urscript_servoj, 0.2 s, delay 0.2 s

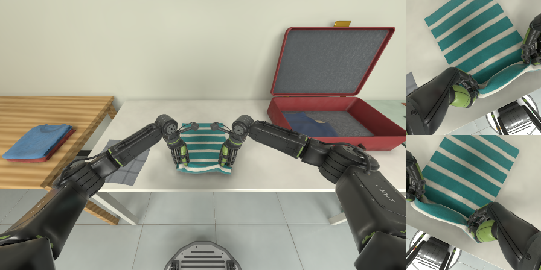R joints 67 31 -81 84 76 -76 59, 467 -91 57, -59 21 -78, 80 0 -60, 0, tips 18 46 121, 26 58 126, 4 56 125, -12 51 122, -28 53 109. L joints 54 25 -60 83 62 -90 54, 467 82 59, -59 -19 -79, -80 1 60, 0, tips 19 -44 122, 25 -59 125, 4 -57 125, -13 -52 122, -28 -54 109. Torso joints 416. Base. Head 0 46. Camera 105 0 626, 69 0 -72, 0 -100 0
servoj([1.1648, 0.5429, -1.4148, 1.4711, 1.3232, -1.3350, 1.0262]) # right
rq_move(255) # right
set_thumb([0.018, 0.046, 0.121]) # right
set_index([0.026, 0.058, 0.126]) # right
set_middle([0.004, 0.056, 0.125]) # right
set_ring([-0.012, 0.051, 0.122]) # right
set_little([-0.028, 0.053, 0.109]) # right
servoj([0.9455, 0.4383, -1.0546, 1.4545, 1.0797, -1.5673, 0.9396]) # left
rq_move(255) # left
set_thumb([0.019, -0.044, 0.122]) # left
set_index([0.025, -0.059, 0.125]) # left
set_middle([0.004, -0.057, 0.125]) # left
set_ring([-0.013, -0.052, 0.122]) # left
set_little([-0.028, -0.054, 0.109]) # left
set_torso([0.416])
set_base([0.000, 0.000, 0.0000])
set_head([0.0006, 0.8009])

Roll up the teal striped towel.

servoj([1.1914, 0.3807, -1.3933, 1.0965, 1.4549, -1.4386, 0.8140]) # right
set_thumb([0.020, 0.072, 0.107]) # right
set_index([0.019, 0.037, 0.117]) # right
set_middle([0.005, 0.046, 0.121]) # right
set_ring([-0.012, 0.050, 0.122]) # right
servoj([1.0359, 0.2931, -1.0529, 1.0815, 1.1636, -1.6236, 0.7660]) # left
set_thumb([0.020, -0.071, 0.107]) # left
set_index([0.020, -0.039, 0.117]) # left
set_middle([0.005, -0.048, 0.120]) # left
set_ring([-0.013, -0.053, 0.122]) # left
set_head([0.0007, 0.7991])
